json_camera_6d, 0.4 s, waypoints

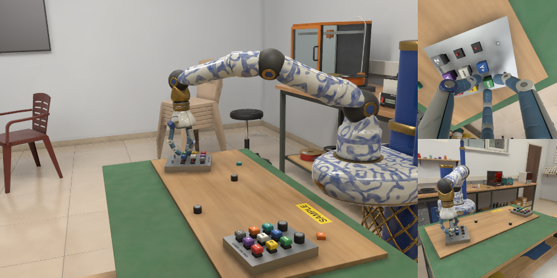R -86 42 1428, 7 97 24, -63 -14 76, 25, tips 0 -21 147, 18 10 146, -17 10 146. Base. Camera 462, -4 -97 -25
{"arm": {"position": [-0.086, 0.042, 1.428], "rotation": [-0.771, 0.200, -0.605, -0.633, -0.142, 0.761], "gripper": 0.025, "thumb": [0.000, -0.021, 0.147], "index": [0.018, 0.010, 0.146], "middle": [-0.017, 0.010, 0.146]}, "base": [0.000, 0.000, 0.000]}

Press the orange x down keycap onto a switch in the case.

{"arm": {"position": [-0.082, 0.025, 1.416], "rotation": [-0.734, 0.210, -0.646, -0.676, -0.131, 0.725], "gripper": 0.028, "thumb": [0.000, -0.021, 0.147], "index": [0.018, 0.011, 0.147], "middle": [-0.019, 0.011, 0.147]}, "base": [0.000, 0.000, 0.000]}
